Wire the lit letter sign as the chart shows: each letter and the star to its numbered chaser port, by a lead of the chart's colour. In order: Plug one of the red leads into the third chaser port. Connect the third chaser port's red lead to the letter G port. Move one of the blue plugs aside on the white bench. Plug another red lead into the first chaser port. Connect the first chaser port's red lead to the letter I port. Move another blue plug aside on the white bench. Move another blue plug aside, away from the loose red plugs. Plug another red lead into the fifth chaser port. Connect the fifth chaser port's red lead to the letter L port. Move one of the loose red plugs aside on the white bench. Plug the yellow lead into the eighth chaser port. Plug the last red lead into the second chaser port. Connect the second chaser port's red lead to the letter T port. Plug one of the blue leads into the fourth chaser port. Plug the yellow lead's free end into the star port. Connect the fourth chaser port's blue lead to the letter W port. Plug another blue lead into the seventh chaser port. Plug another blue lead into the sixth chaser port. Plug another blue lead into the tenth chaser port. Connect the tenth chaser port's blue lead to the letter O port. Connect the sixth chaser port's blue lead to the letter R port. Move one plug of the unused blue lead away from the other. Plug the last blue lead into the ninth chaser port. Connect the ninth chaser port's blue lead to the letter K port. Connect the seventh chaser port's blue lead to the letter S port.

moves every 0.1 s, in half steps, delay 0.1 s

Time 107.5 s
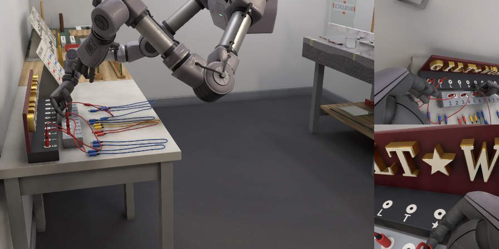C519 R380643686539574445409526469000t512535624i521556626m505545565r488542558l472540552e462581722 L435567591517546587583445513096t515512623i526395624m505394625r484394622l460398603e516578560

R504512500t502512496i499490496m500500498r500501498
Rt502513496i499488496
Rt503515495i499487495
Rt503516494i499486494
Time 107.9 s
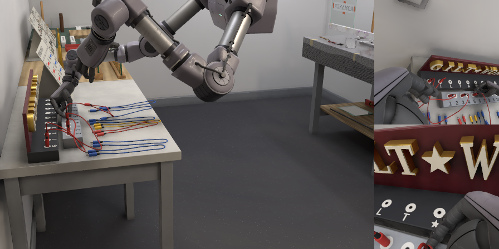C519 R380644686539574445408526469000t512535624i521555626m505545563r488543556l472540552e462581722 L435567591517546587583445513096t515512623i526395624m505394625r484394622l460398603e516578560

Rt504517494i499485494l500501499
hold
Rt503513496i499488495
R504506500t501505499i500496499l500499500
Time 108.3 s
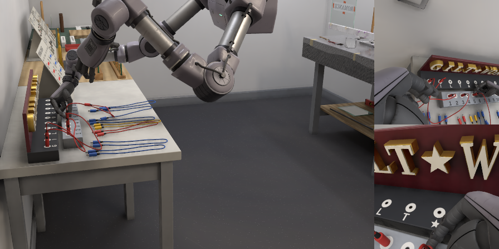C519 R380644686539574445408526469000t511536624i521555626m505545563r488543556l472540551e462581722 L435567591517546587583445513096t515512623i526395624m505394625r484394622l460398603e516578560

R502504499t500499500i500501500l500499501
R502498499
R502490499
R503478497497500503500t500499500i500500499
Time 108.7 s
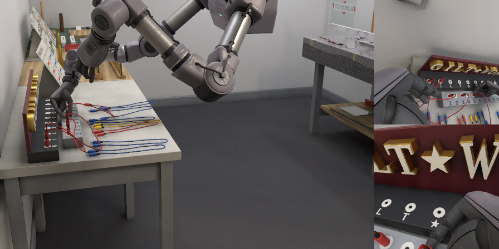C519 R380644686539574445408526469002t511534624i521556626m505545563r488543556l472540551e462581722 L435567591517546587583445513096t515512623i526395624m505394625r484394622l460398603e516578560

R503472497496500506500t500497500i500502500
R506480498495498504500i500503500
Rt501498500m500500501
R500498500t502501500i500502500m500499505r500498504l500499504
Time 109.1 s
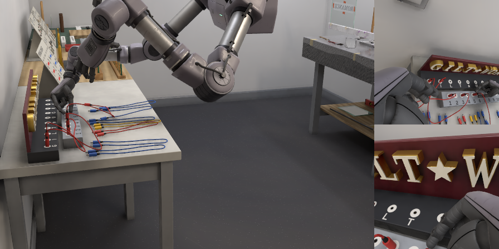C519 R381639686538574444408523468005t511531624i521559626m505545563r488543556l472540552e465584723 L435567591517546587583445513096t515512623i526395624m505394625r484394622l460398603e516578560

Rt503501500m500498507r500497506l501498505
Rt504502500i500498500m500499509r500498509l500498507
Rt503505500i500496500
R501500502500502500500t502508498i500492497m500501503r500500503l500500502
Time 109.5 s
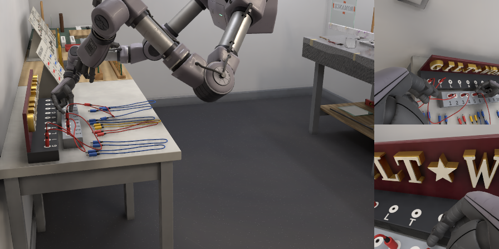C519 R381639686538573443408523468004t514532624i522560626m505543571r489540563l473538557e465584723 L435567591517546587583445513096t515512623i526395624m505394625r484394622l460398603e516578560

Rt500500501i500498500m500501501r500500501l500500501
Rt500500501
R500504500t500505498i499495498m500500499r500500499l500500499
R500510500t500502500i500501500m500500501r500500501l500501500
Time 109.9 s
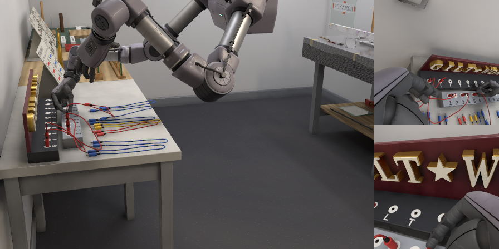C519 R381639686537573443408523469000t515535625i521556626m505544574r489540566l473537560e466585723 L435567591517546587583445513096t515512623i526395624m505394625r484394622l460398603e516578560

R503516501m500500501
R507518502r500500501l500500501
R511522502i500502501
R509518501
